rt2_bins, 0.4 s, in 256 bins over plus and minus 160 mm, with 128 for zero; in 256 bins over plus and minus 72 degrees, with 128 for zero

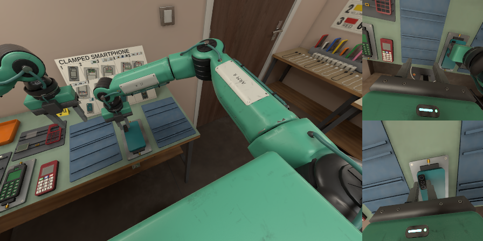R 612 30 49, 0 0 -100, -1 -100 0, 21. L 574 169 193, 0 0 -100, 0 -100 0, 58. Base. Camera 127 -33 551, 60 -29 -75, -44 -90 0

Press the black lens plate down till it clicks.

0 128 128 128 128 128 128 255 128 128 128 128 128 128 120 128 128 128
